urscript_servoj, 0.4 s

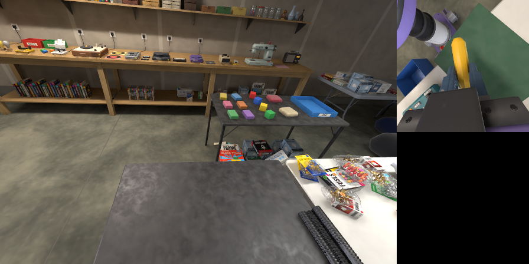R joints -37 17 29 23 -37 21 -123, 378 131 167, -48 5 -88, 48 85 -21, 24. Torso joints 173. Base. Camera -1675 -376 725, -11 -80 -60, -99 8 8
servoj([-0.6496, 0.2920, 0.5118, 0.4005, -0.6536, 0.3590, -2.1511])
rq_move(189)
set_torso([0.173])
set_base([0.000, 0.000, 0.0000])

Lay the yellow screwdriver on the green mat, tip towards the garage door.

servoj([-0.8499, 0.4008, 0.5150, 0.3289, -0.3894, 0.3417, -2.8613])
rq_move(255)
set_base([0.000, 0.000, 0.0001])
